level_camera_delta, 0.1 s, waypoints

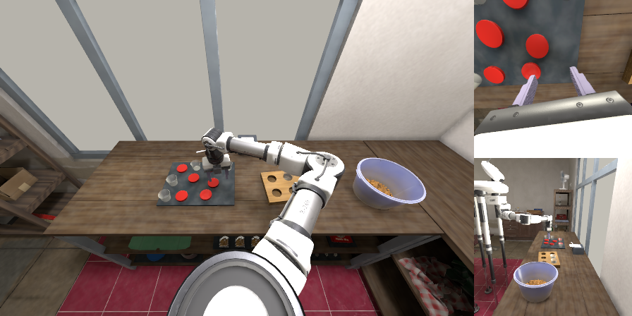R -86 582 451, 1 100 0, 98 -1 19, 65. Base. Head -1 45. Camera 1454, 0 71 70, 100 0 0

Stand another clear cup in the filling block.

R424500485500487500500 B500500500 E499498
